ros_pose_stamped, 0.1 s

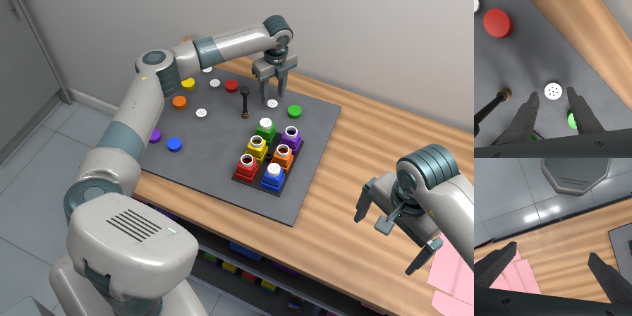R 509 -115 1098, 0 0 -100, 0 100 0, 128. L 711 477 856, 0 0 -100, 99 -11 0, 50. Base. Camera 68 -253 1958, 31 46 -83, 81 -59 -2
right_pose: {position: {x: 0.5095, y: -0.1149, z: 1.0980}, orientation: {x: 0.000, y: -1.000, z: 0.001, w: 0.001}}
right_gripper: {position: 0.1280}
left_pose: {position: {x: 0.7108, y: 0.4767, z: 0.8565}, orientation: {x: -0.746, y: -0.666, z: 0.001, w: 0.002}}
left_gripper: {position: 0.0500}
base: {forward: 0.0000, left: 0.0000, turn_left: 0.000}

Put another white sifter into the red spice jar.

right_pose: {position: {x: 0.5094, y: -0.1150, z: 1.0980}, orientation: {x: 0.000, y: -1.000, z: 0.001, w: 0.001}}
left_pose: {position: {x: 0.7111, y: 0.4755, z: 0.8450}, orientation: {x: -0.746, y: -0.666, z: 0.001, w: 0.002}}
